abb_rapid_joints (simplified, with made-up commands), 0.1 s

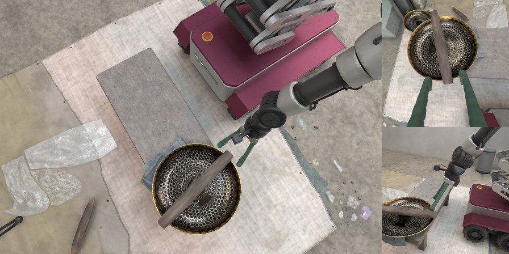R joints -70 92 -34 87 135 17 110, 474 370 140, 42 8 -91, 19 -98 0, 72. Torso joints 20. Camera 661 407 1023, -14 -21 -97, -83 56 0
MoveAbsJ [-70.0,92.2,-34.1,87.0,134.6,16.9,109.8], v10, fine, tool0;
g_MoveTo 72.0;
Set_torso [19.9];

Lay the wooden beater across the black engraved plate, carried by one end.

MoveAbsJ [-72.1,90.0,-34.7,91.3,135.9,18.0,108.9], v200, fine, tool0;
